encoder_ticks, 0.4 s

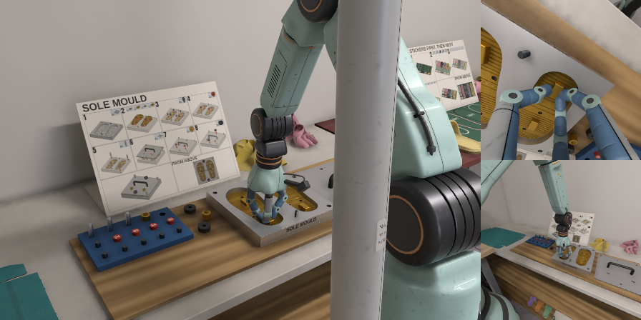R joints 9 31 116 2 24 -101, 423 -76 45, 3 -1 -100, 1 100 -1, 7, tips 0 -24 145, 5 2 146, -5 2 145. Torso joints 280. Base. Camera -297 527 657, 73 -53 -44, -58 -82 3
2155,2406,3364,2073,2319,900,7,0,-24,145,5,2,146,-5,2,145,280,0,0,2048

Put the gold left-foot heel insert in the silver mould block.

2155,2407,3364,2072,2317,901,9,0,-26,145,7,3,146,-8,3,145,280,0,0,2048
